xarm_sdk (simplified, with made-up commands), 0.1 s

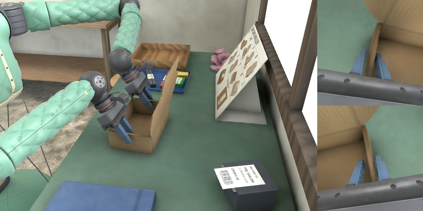R 751 -118 55, 53 -1 -85, -1 -100 0, 26. L 759 113 53, 57 -1 -82, -1 -100 0, 24. Base. Camera 1055 -878 650, -22 83 -51, 97 25 -1
right.set_servo_cartesian([750.9, -117.6, 55.3, 179.7, -32.3, -0.3])
right.set_gripper_position(203)
left.set_servo_cartesian([758.5, 112.8, 52.8, 180.0, -34.7, -0.5])
left.set_gripper_position(187)
base.move(0.0, 0.0, 0.0)

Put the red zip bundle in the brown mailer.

right.set_servo_cartesian([743.1, -121.0, 95.5, 179.4, -28.0, 6.3])
right.set_gripper_position(226)
left.set_servo_cartesian([754.9, 128.4, 100.4, 181.2, -33.5, -4.7])
left.set_gripper_position(218)
base.move(-0.1, 0.0, 0.0)
